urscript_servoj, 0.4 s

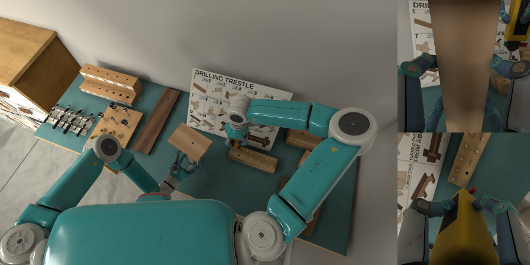R joints 91 71 -95 120 -85 70 111, 393 -268 206, 0 0 -100, -69 72 0, 34, tips 0 -24 122, 24 0 122, 0 23 122, -24 0 122. L joints 79 -1 -129 100 -28 -95 -90, 370 -95 121, 79 -62 0, -44 -55 71, 79, tips 0 47 123, 45 0 122, 0 -45 122, -48 0 123. Torso joints 568. Base. Camera 28 -166 1025, 44 4 -90, -4 -100 -7
servoj([1.5895, 1.2389, -1.6657, 2.0921, -1.4778, 1.2234, 1.9365]) # right
rq_move(185) # right
set_thumb([0.000, -0.024, 0.122]) # right
set_index([0.024, 0.000, 0.122]) # right
set_middle([0.000, 0.023, 0.122]) # right
set_ring([-0.024, 0.000, 0.122]) # right
servoj([1.3815, -0.0102, -2.2511, 1.7390, -0.4911, -1.6661, -1.5623]) # left
rq_move(95) # left
set_thumb([0.000, 0.047, 0.123]) # left
set_index([0.045, 0.000, 0.122]) # left
set_middle([0.000, -0.045, 0.122]) # left
set_ring([-0.048, 0.000, 0.123]) # left
set_torso([0.568])
set_base([0.000, 0.000, 0.0000])

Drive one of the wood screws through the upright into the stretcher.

servoj([1.5761, 1.2307, -1.6707, 2.0861, -1.4921, 1.2133, 1.9392]) # right
rq_move(215) # right
set_thumb([0.000, 0.013, 0.091]) # right
set_index([-0.024, 0.000, 0.072]) # right
set_middle([0.000, -0.025, 0.073]) # right
set_ring([0.024, 0.000, 0.074]) # right
servoj([1.3807, -0.0111, -2.2515, 1.7362, -0.4911, -1.6646, -1.5620]) # left
rq_move(125) # left
set_thumb([0.000, 0.007, 0.110]) # left
set_index([-0.014, -0.007, 0.084]) # left
set_middle([0.008, 0.015, 0.084]) # left
set_ring([0.005, -0.008, 0.097]) # left
set_base([0.000, 0.000, -0.0006])
